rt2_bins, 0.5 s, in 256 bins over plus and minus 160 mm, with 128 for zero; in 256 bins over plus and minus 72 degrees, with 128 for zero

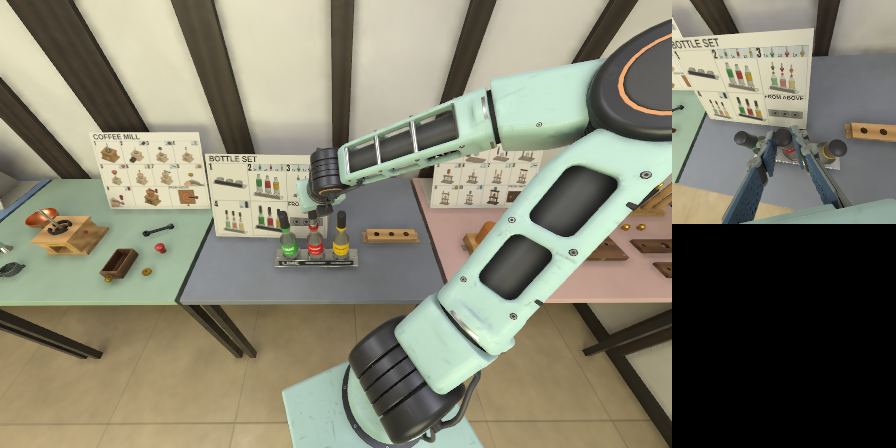R 486 -18 251, 59 -2 -81, -3 -100 0, 25. Base. Camera -7 106 731, 63 -25 -74, -37 -93 0

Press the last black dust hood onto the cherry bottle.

0 128 129 119 128 128 128 228 128 128 128
